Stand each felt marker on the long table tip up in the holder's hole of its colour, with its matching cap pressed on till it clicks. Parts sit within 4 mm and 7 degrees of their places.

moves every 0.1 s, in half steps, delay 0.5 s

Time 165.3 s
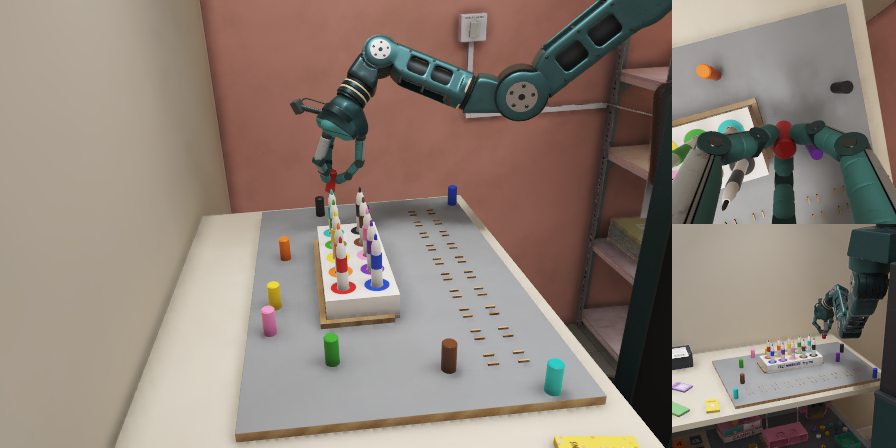C524 R491582496474596512563508578013t500486651i513507652m486508652e579547492

R522490373493506488500
R525498375493506486500
R525504379496506485500
R522504402498504486500
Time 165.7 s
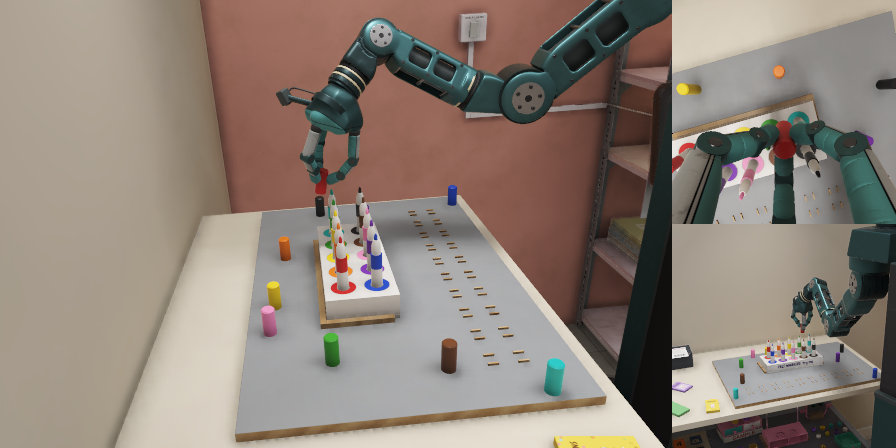C524 R490575469475597507564511576013t500486651i513507652m486508652e576546479

R517502431497504488500
R508500464499502493500
R502500490
hold
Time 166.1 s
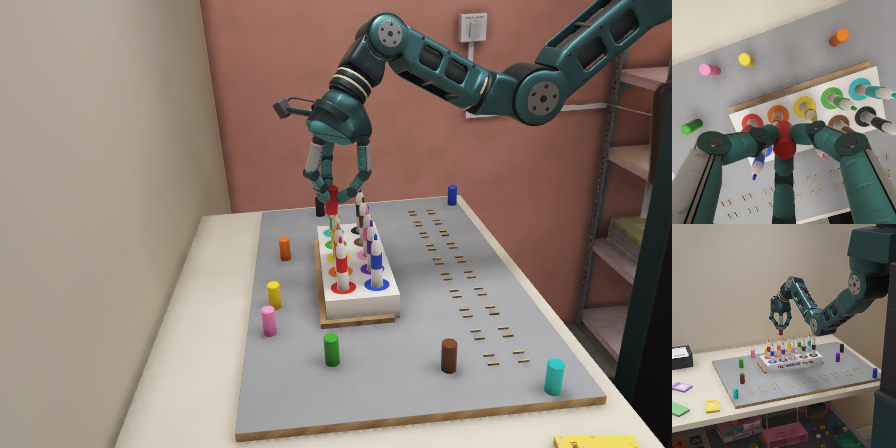C524 R495574442486599504569507572013t500486651i513507652m486508652e575542465

hold
hold
hold
R496500500
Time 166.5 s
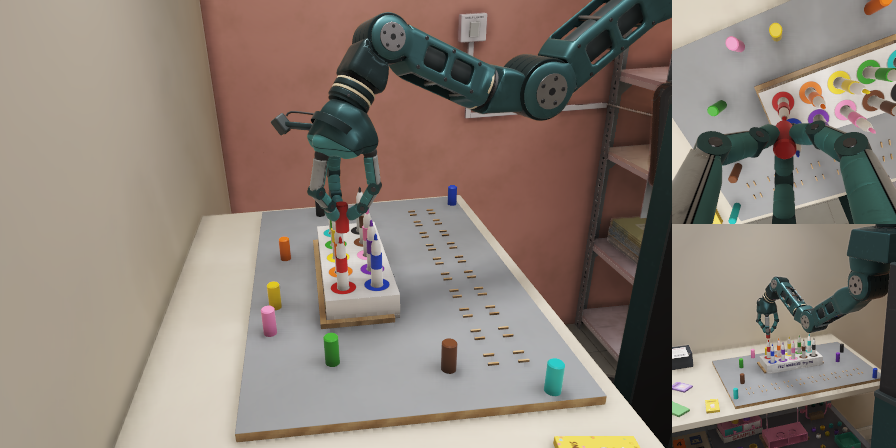C524 R497574432492600504571503571013t500486651i513507652m486508652e574539460

R493500501
R495506502
R495518502
R497526501
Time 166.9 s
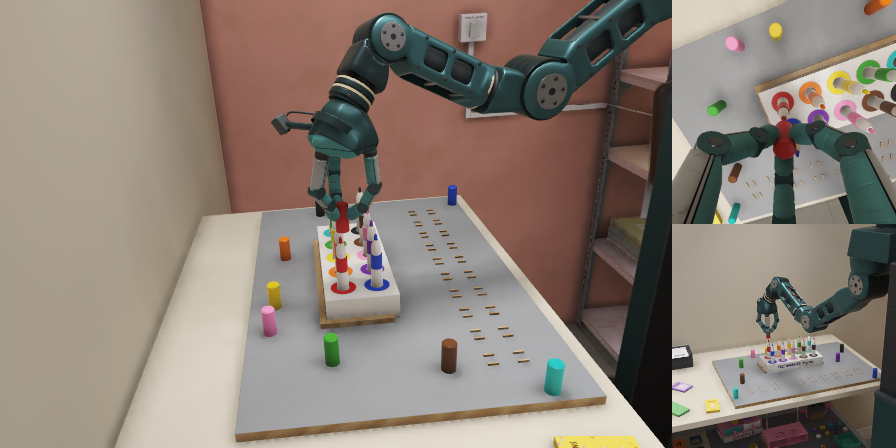C524 R497575432492600504570503571013t500486651i513507652m486508652e574539460

R500530500
R503536499
R503536499
R503536499
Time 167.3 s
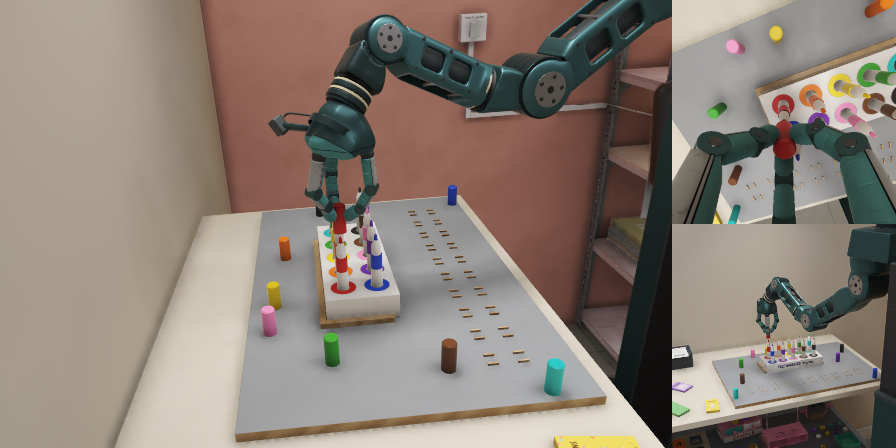C524 R496576432492600504570503571013t500486651i513507652m486508652e574539460

R503534499
R503532499
R504538500
R504540502
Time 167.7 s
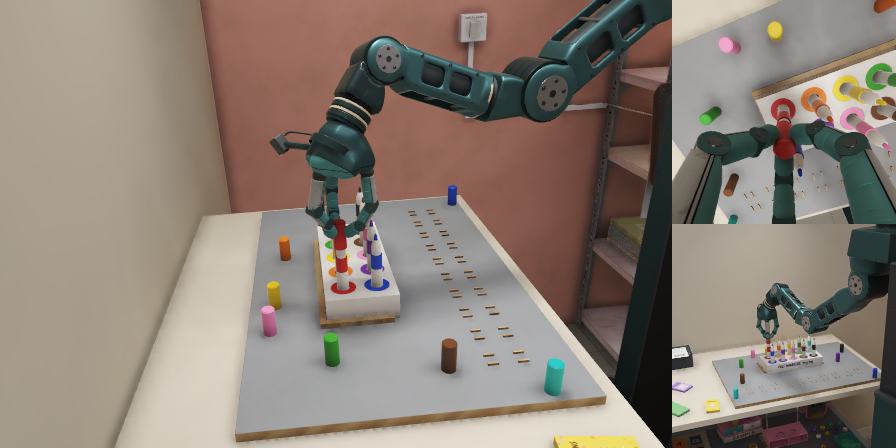C524 R496584432492600504570503571013t500486651i513507652m486508652e575541461

R502536501500500496500
R502522501
R504506502
R502494501
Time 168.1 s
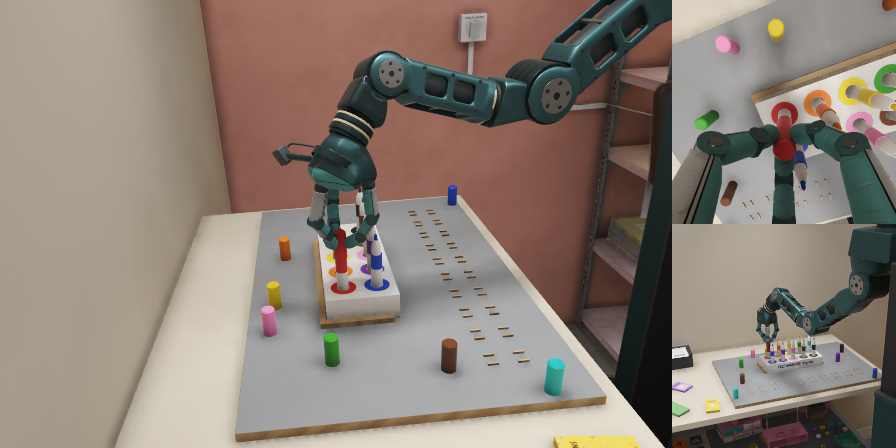C524 R496586432490599503570505571013t500486651i513507651m486508651e576541461

R502486501
R502484501
hold
hold
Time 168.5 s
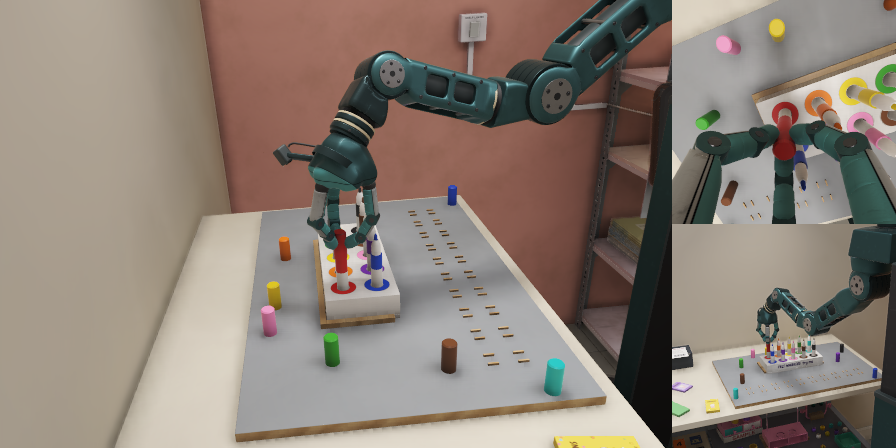C524 R496586432491600503570505571013t500486651i513507651m486508651e576542461

hold
R498506499t500517490i477487484m523487485
R500510500t500506497i492495496m508495496
R500508500t500499500i501500500m499500500
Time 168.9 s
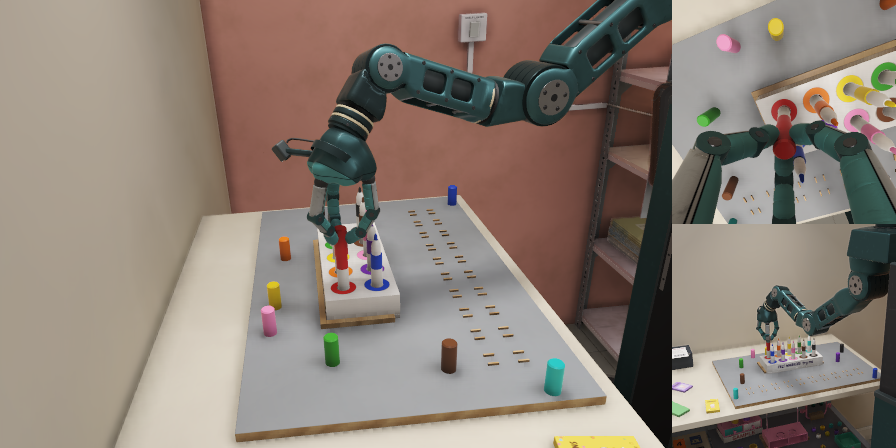C524 R497584432492600503570504571013t500486651i513507651m486508651e576542461

R500506500t500499500
R500502500t500499500i501501500m499501500
R500498500t500498500i501501500m499501500
R500486500t500494500i505503500m496503500
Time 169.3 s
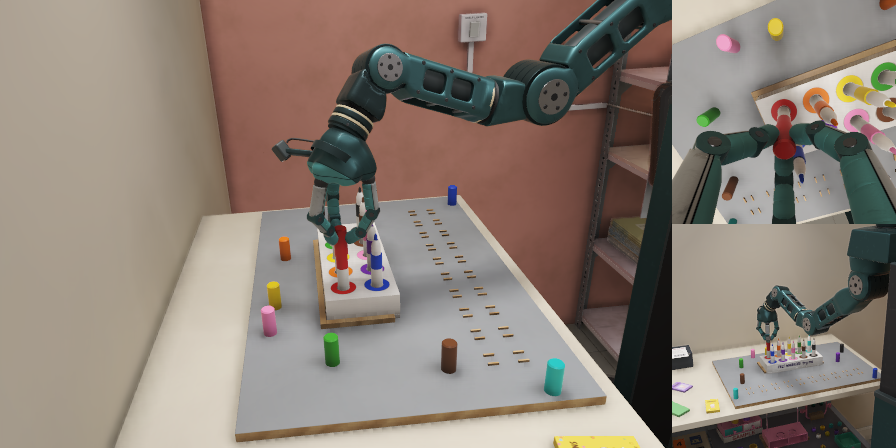C524 R496585432492600503570504571014t500485651i513508652m486508652e576542461

R497476496t500493500i506504500m495503500
R487480476500488509500i505503500m496502500
R476492451497476521500
R475512426489472528500
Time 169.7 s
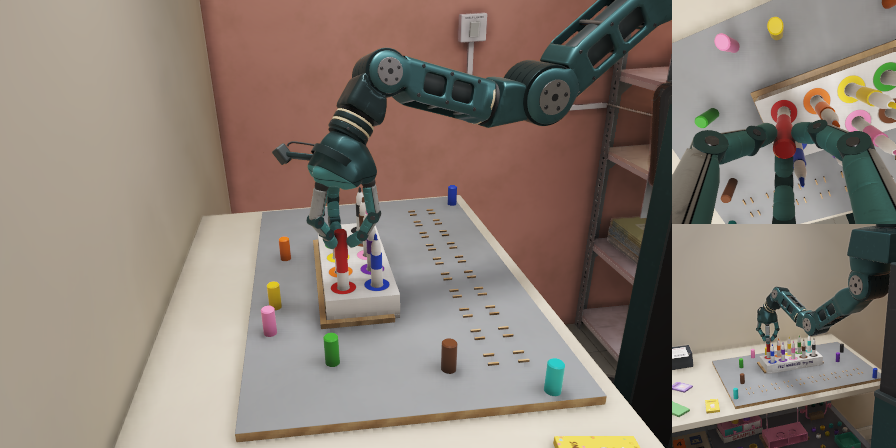C524 R496586432492600503570504571019t500483652i515509652m483510652e576542461

R482536410481474531500
R497562403478478534500
R509580409476484533500
R514578432478492527500
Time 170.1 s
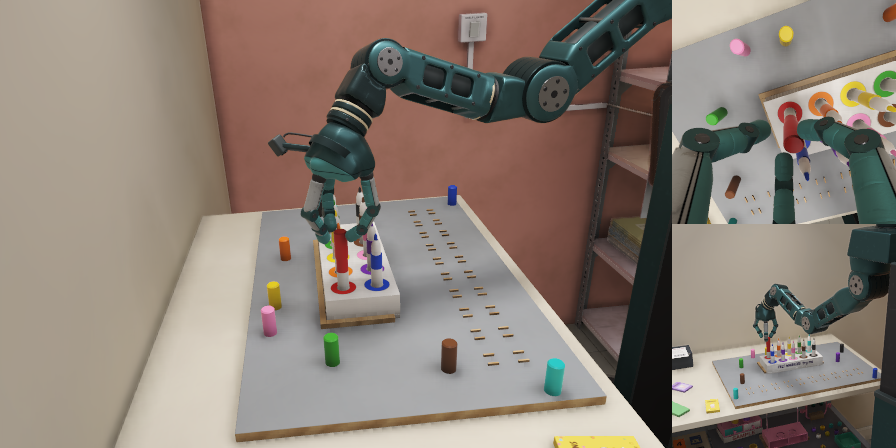C524 R493582427484599501563509577031t500476652i521512652m479512652e575540459

R512564459484498519500
R508538484490500511500
R504514495
hold
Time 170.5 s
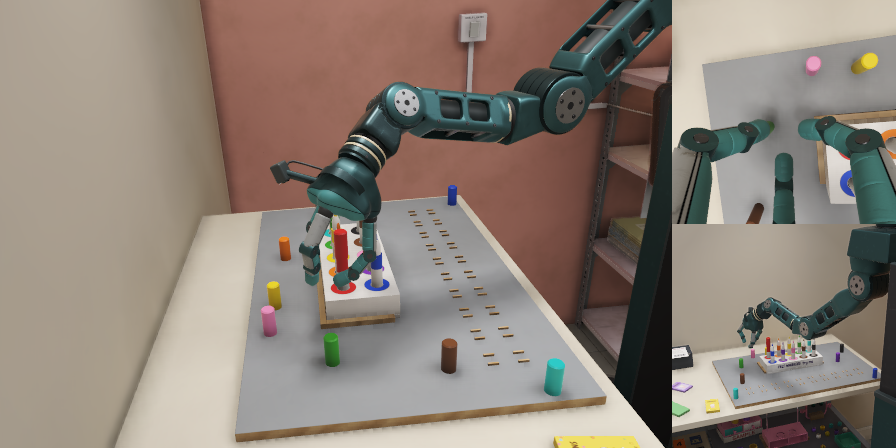C524 R491593406463591483545534583031t500476652i521512652m479512652e582546456

hold
R500510500500498500500
R502522501503498499500
R502528501
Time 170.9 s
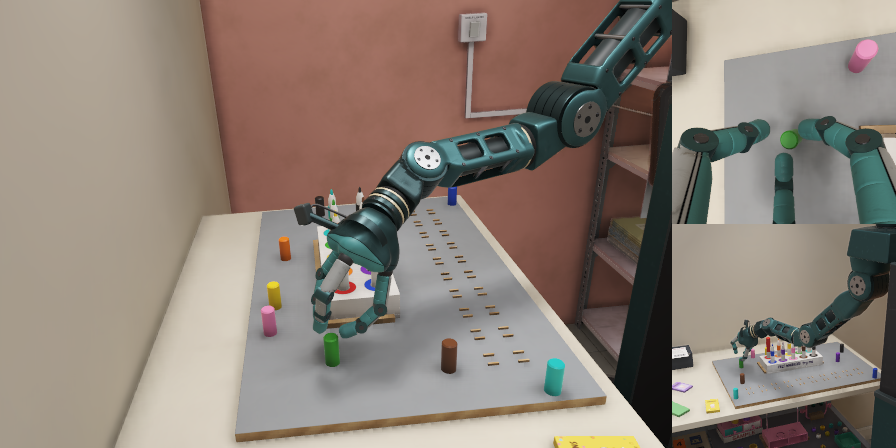C524 R492602400454586476540544580031t500476652i521512652m479512652e585550455

R502528501
R500522500
R500514500
hold
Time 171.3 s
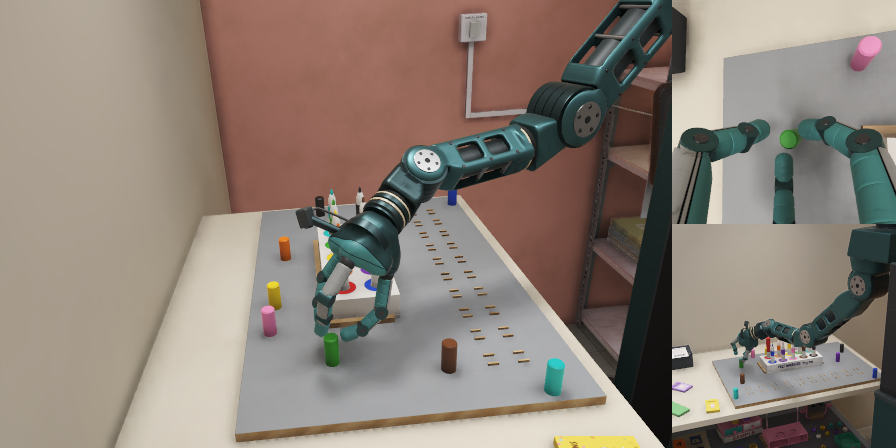C524 R493605400455586476540544581031t500476652i521512652m479512652e585549455

hold
hold
R500502500t500503501i496498501m503498501
R500506500
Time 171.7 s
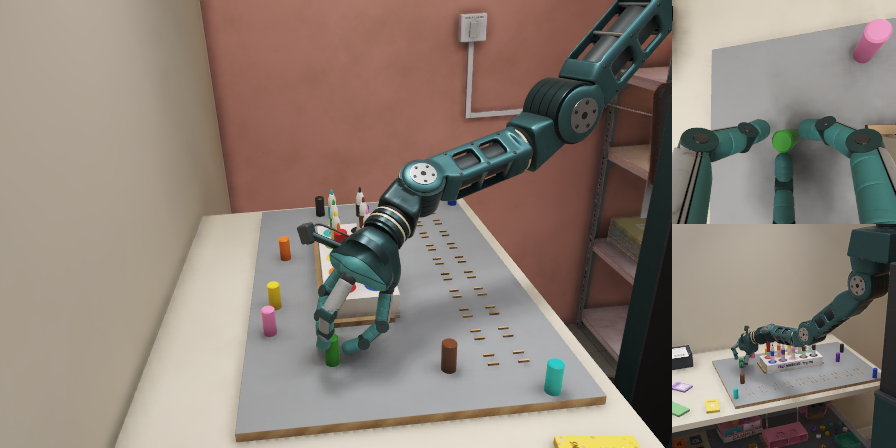C524 R493609400455586476540543581031t500476652i521512652m479512652e583547454

Rt500504500i496498500m504498500
Rt500505500i495497500m505497500
R501492498t500505500i495497500m505497500
R499478502498500499500t500505500i495497500m505497500
R492458516495502496500t500501500i497498499m502499499
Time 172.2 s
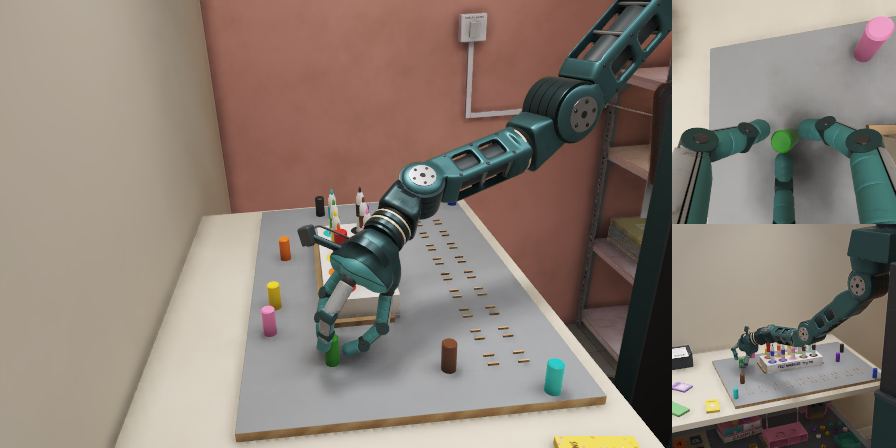C524 R493610401455586476540543581029t500477652i520511653m480512653e583547454

R486438535492508494500t500510495i486492491m514492492
R479418554489512490500t500519489i475485482m525486483
R478408571489516486500t500525485i469482476m531482476
R479404583492522485500t500523486
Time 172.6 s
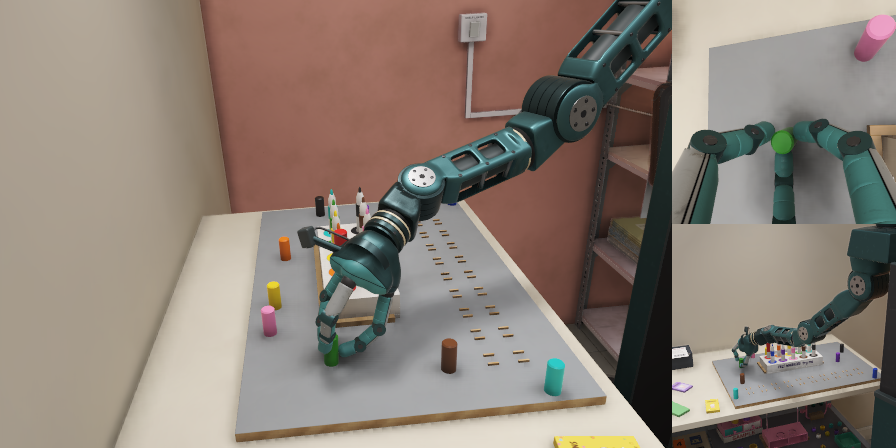C524 R493609400455586476540544581020t500482653i516509654m484509653e584548455

R485412588497524483500m529483478
R494426599501524483500
R502442609505524485500
R511466618509524486500
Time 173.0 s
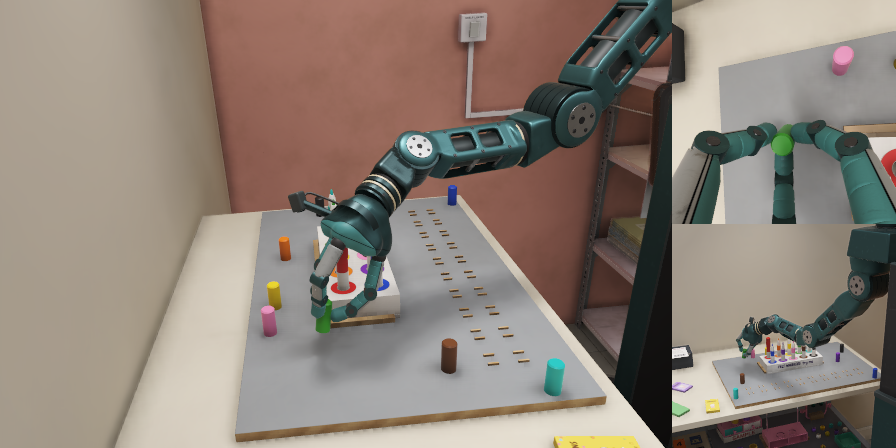C524 R489594409458587473547546575015t500485651i514508652m486508652e584550461

R518484623512524488500
R519496624515522492500
R516504616514520493500
R513506594514516493500
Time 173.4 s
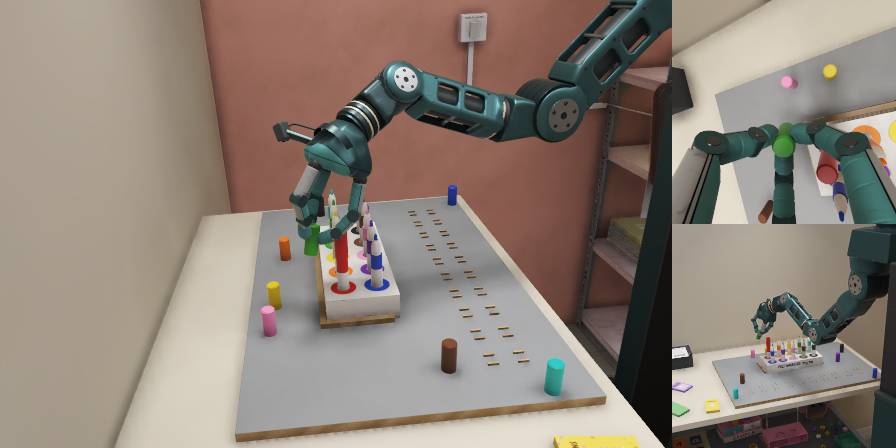C524 R487576431464591478565541564014t500485651i513508652m487508652e581550469

R510504569513512495500
R505504536508506497500
R502502510503502499500
hold
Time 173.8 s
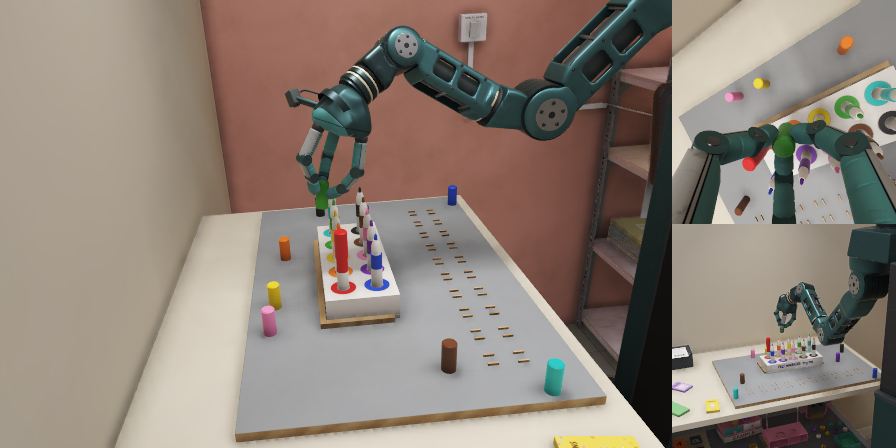C524 R492573458469595492578530554014t500485651i513508652m487508652e583553477

hold
hold
R498502499502500492500
R498504499504500486500
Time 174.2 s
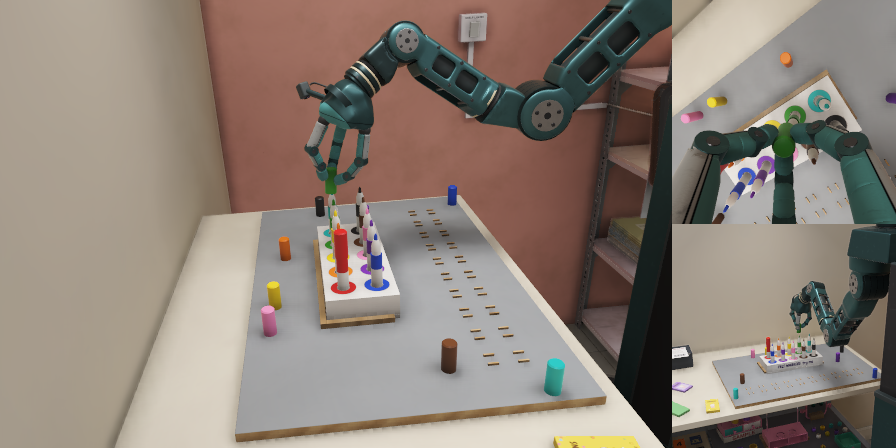C524 R493574471471596501583524550014t500485651i513508652m487508652e584553480

R499508497502500490500
R501516498
R500524500501500498500
R502532501
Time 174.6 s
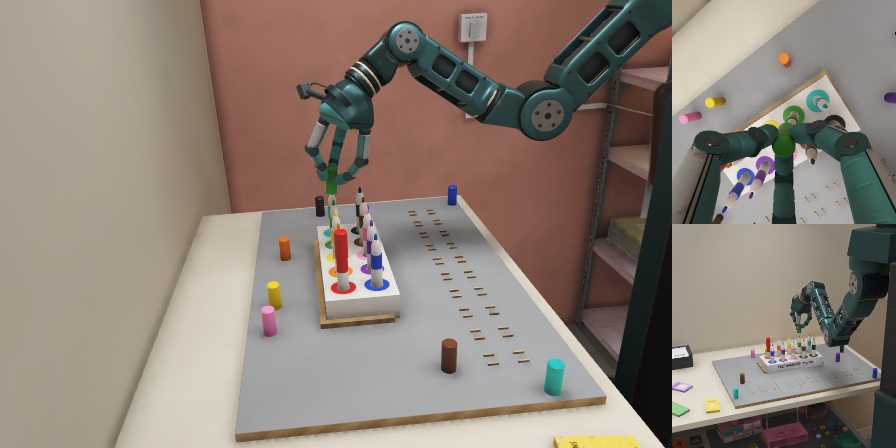C524 R494574471472596501583524550014t500485651i513508652m487508652e583552479

R500536500
R500538500
R500536500
R500534500
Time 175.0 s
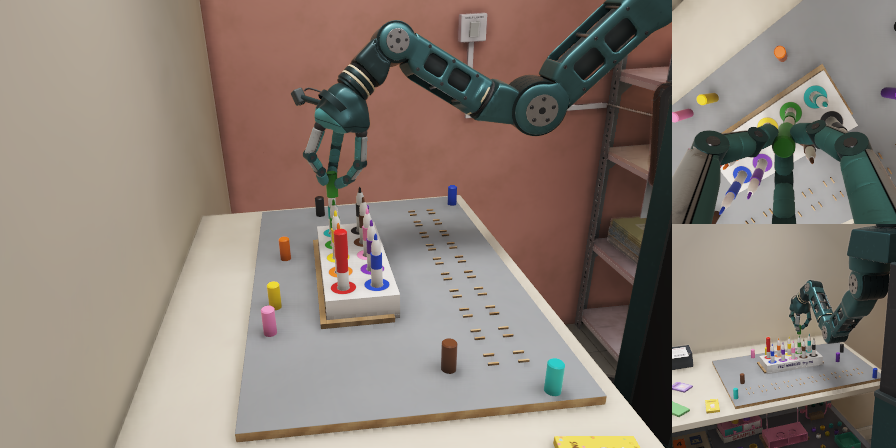C524 R494577470478598503585517550014t500485651i513508652m487508652e581551479

R500530500
R504536500
R503538499
R500534500500500496500
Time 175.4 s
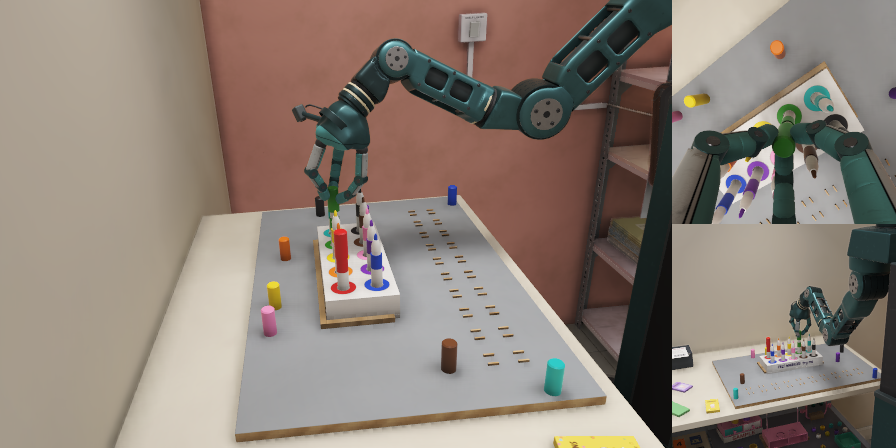C524 R494585471479598503585517550014t500485651i513508652m487508652e584553479

R500520500
R502504501
R500492500
R500482500
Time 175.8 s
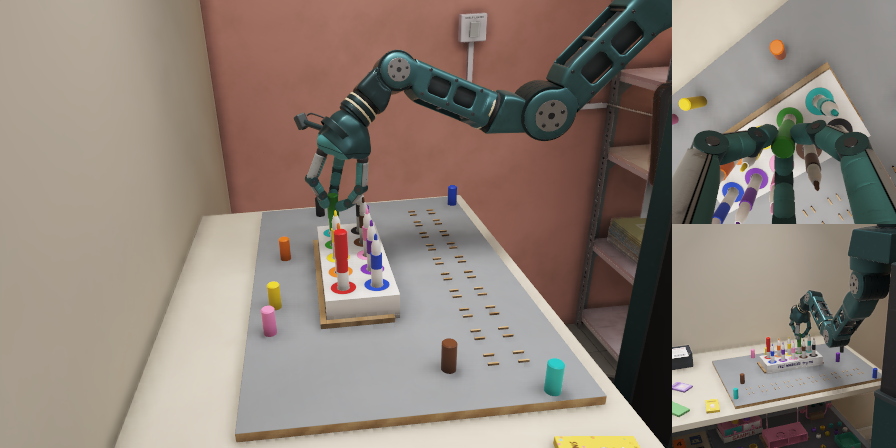C524 R493587471476597503584519550013t500485651i513508651m487507651e584553479

R500482500
hold
hold
hold
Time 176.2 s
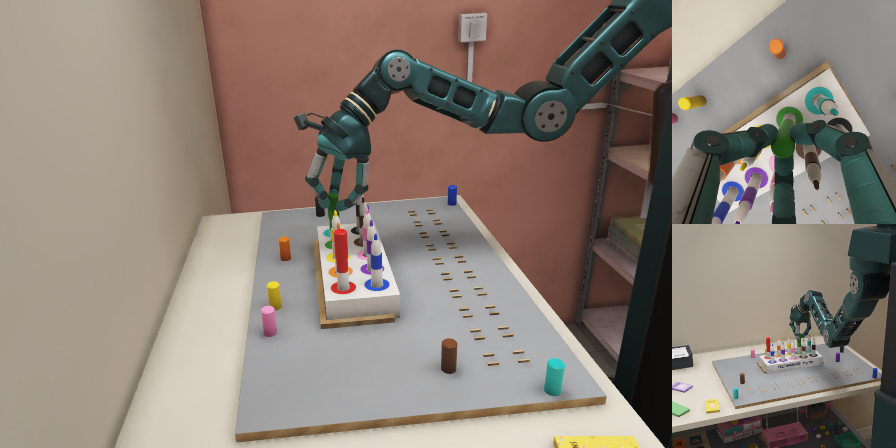C524 R494586471478597503585518550014t500485651i513508651m487508651e584553479

R500504500t500517491i477487485m523487485
R500508500t500506497i492495496m508495496
R500510500t500499500i501500500m499500500
R500508500t500499500
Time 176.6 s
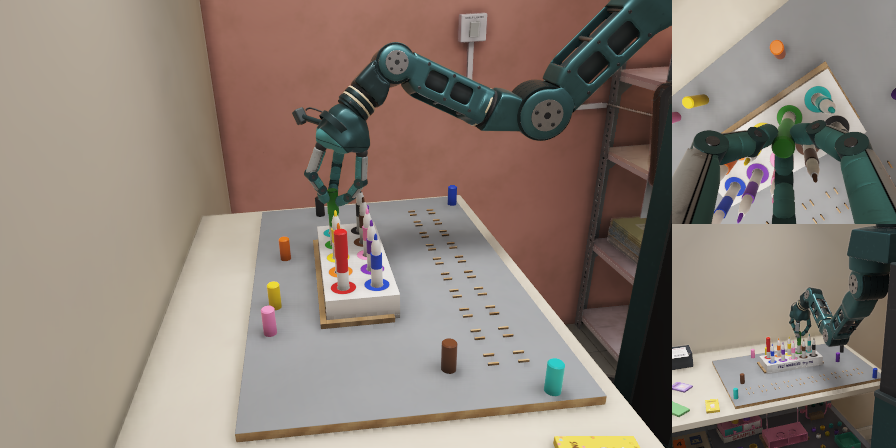C524 R494584471478598503585517550014t500485651i513508651m487508651e583553479

Rt500498500i501501500m499501500
R500498500i501501499m499501499
R501486498t500495500i505503500m496503500
R501474503t500494500i505503500m495503500
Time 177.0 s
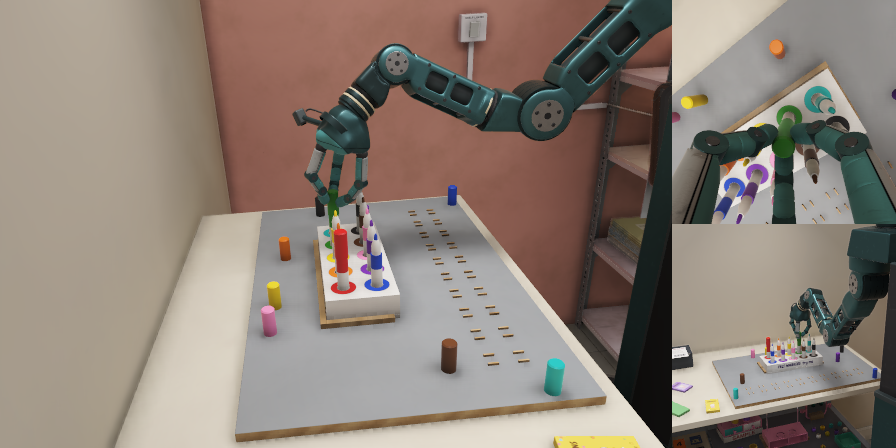C524 R493585471478598503585517550015t500484651i514508652m486508652e584553479

R505468527500500496500t500495501
R509472557500500491500
R510486587499500488500
R513504605498500486500
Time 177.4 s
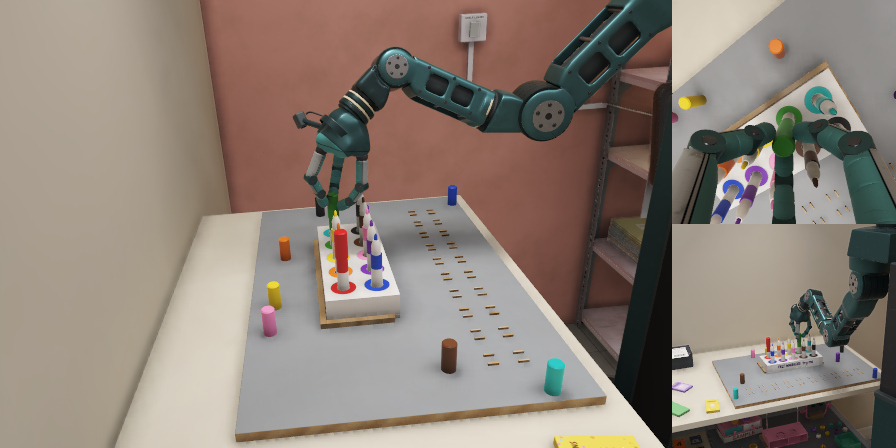C524 R493585471478598503585517550020t500482651i516509652m484509652e583553479

R522530609498500486500
R532552606498500486500
R540574594498500486500
R542580581499500488500
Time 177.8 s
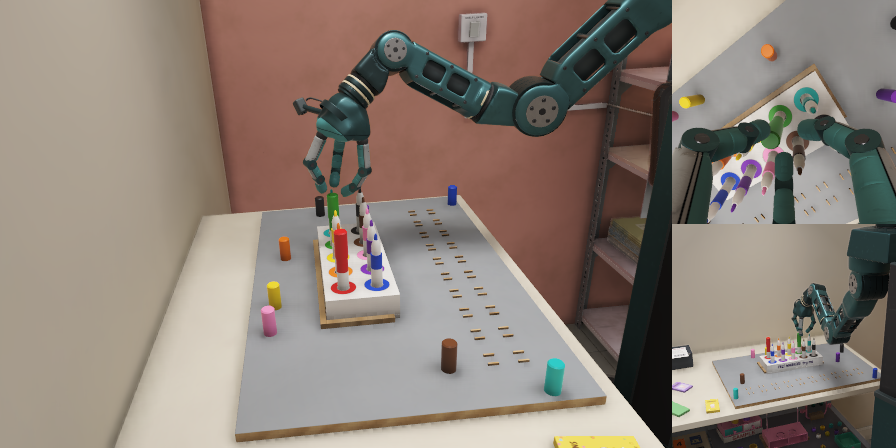C524 R495579479482598503585514550031t500476652i521512652m480512652e581550485

R535568563500502491500
R525550545499502493500
R513528524
R504508506501500498500
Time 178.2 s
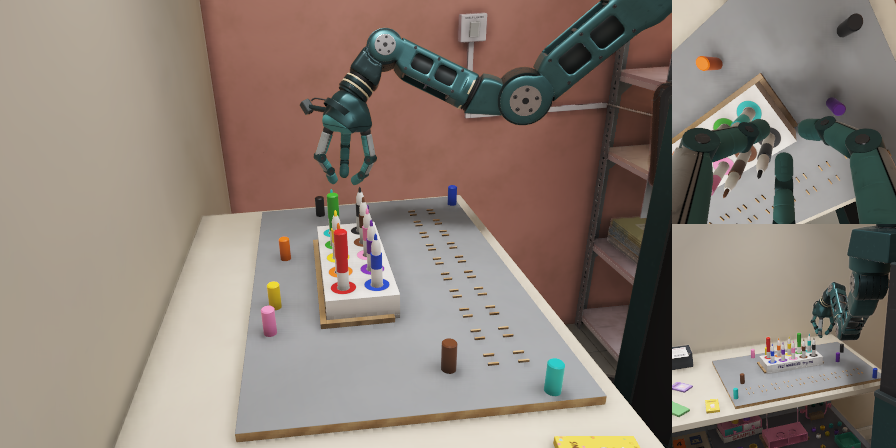C524 R501588502493600501586506550031t500476652i521512652m479512652e582550496

hold
hold
R500510500
R499522502
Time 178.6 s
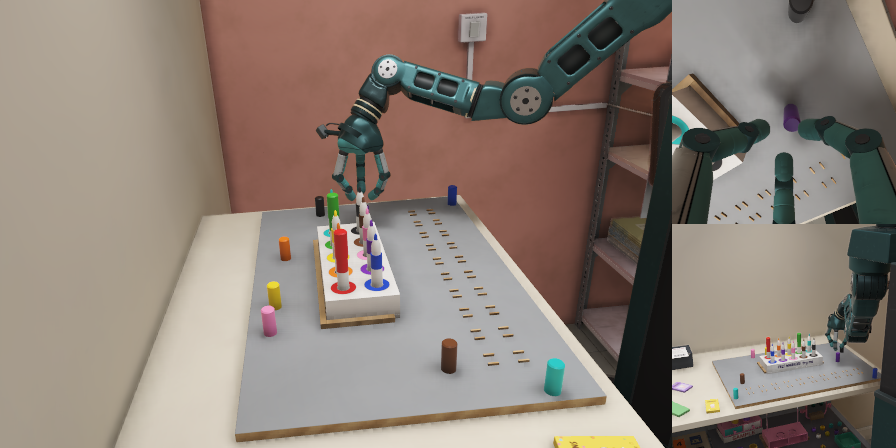C524 R508601515500600499587501549031t500476652i521512652m479512652e585551501

R500528500
R498528499
R500522500
R500514500
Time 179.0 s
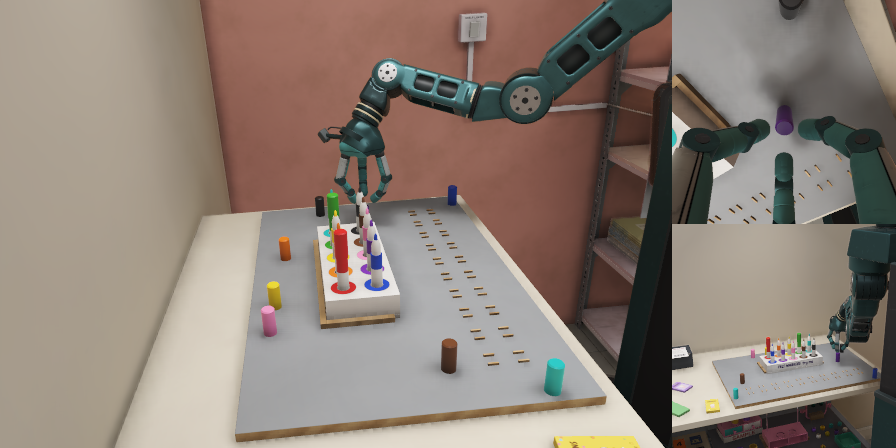C524 R508602515500600500587500550031t500476652i521512652m479512652e585551501

hold
hold
R500500500
hold
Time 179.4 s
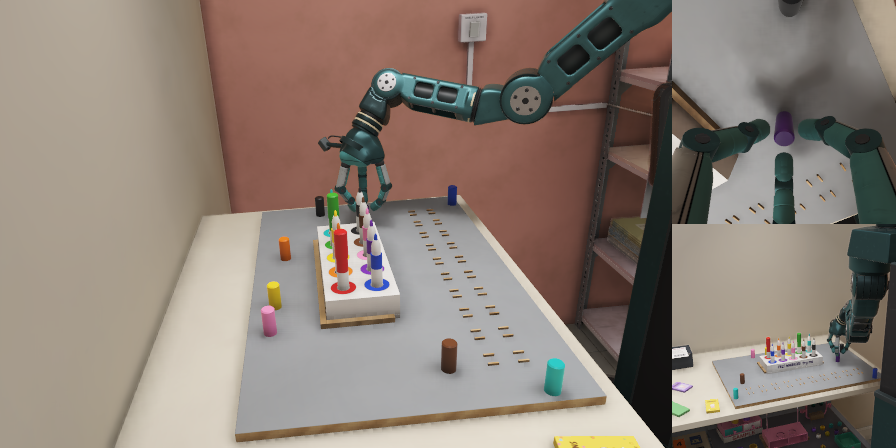C524 R508608515500600500587500550031t500476652i521512652m479512652e585551501

Rt500503500i498499500m502499500
R500502500t500505500i496498500m504498500
R500504500
R500504500t500505500i496498500m504498500
Rt500505500i496498500m504498500
R500492500t500505500i496498500m504498500
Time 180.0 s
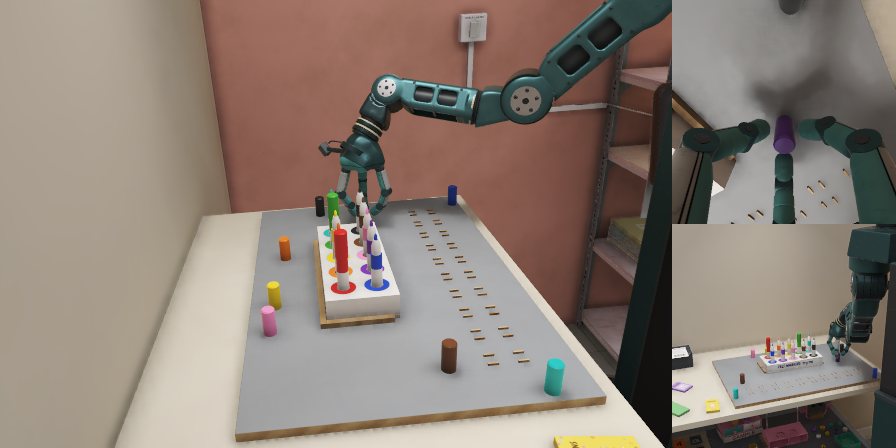C524 R508609515500600500587500550031t500477652i521512652m480512652e585551501

R499478497t500505500i496498500m504498500
R491458482504496502500t500505498i494496497m506496497
R484440464505490503500t500514492i482490489m518490489
R473424443507486503500t500522486i472484479m528484479
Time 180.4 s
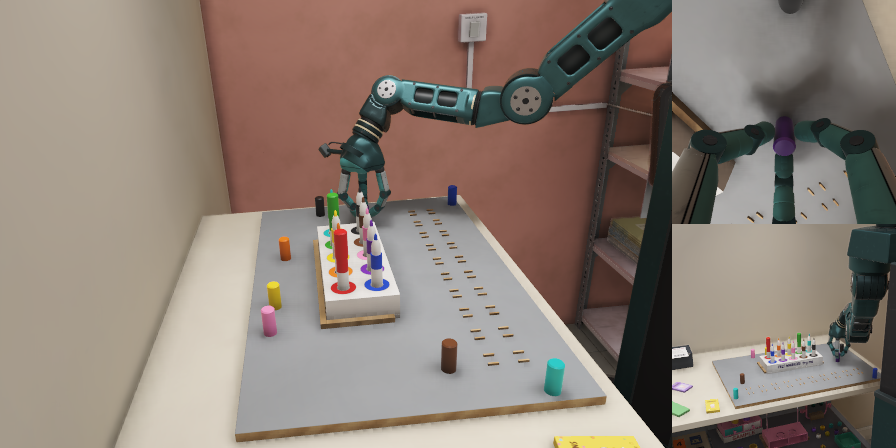C524 R508610515500600500587500549020t500483652i516509652m484509652e585551501

R468414427507484503500t500523485i470483477m530483477
R467412414505484504500t500521487
R474418409502484505500
R488428397499486502500i470483477m529484479
